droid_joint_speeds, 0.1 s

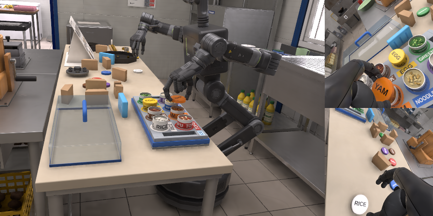R joints 104 65 -75 135 91 -67 23, 380 -147 116, 0 0 -100, 64 77 0, 65, tips 15 7 124, 24 87 126, 6 87 125, -10 40 66, -22 39 60. L joints 97 105 -73 93 99 -68 -12, 382 607 113, 0 0 -100, -100 1 0, 50, tips 17 -14 124, 23 -79 125, 6 -78 125, -10 -43 56, -22 -42 51. Torso joints 177. Base. Camera 723 1528 457, -27 -89 -37, -96 26 8

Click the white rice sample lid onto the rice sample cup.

[0.00, 0.00, 0.00, 0.00, 0.00, 0.00, 0.00, 0.32, 0.000, 0.000, 0.000, 0.000, 0.000, 0.000, 0.000, 0.000, 0.000, 0.000, 0.000, 0.000, 0.000, 0.000, 0.000, -0.01, 0.00, -0.01, -0.02, 0.01, 0.01, -0.02, 0.64, 0.000, 0.000, 0.000, 0.000, 0.000, 0.000, 0.000, 0.000, 0.000, 0.000, 0.000, 0.000, 0.000, 0.000, 0.000, 0.000, 0.000, 0.000, 0.00]
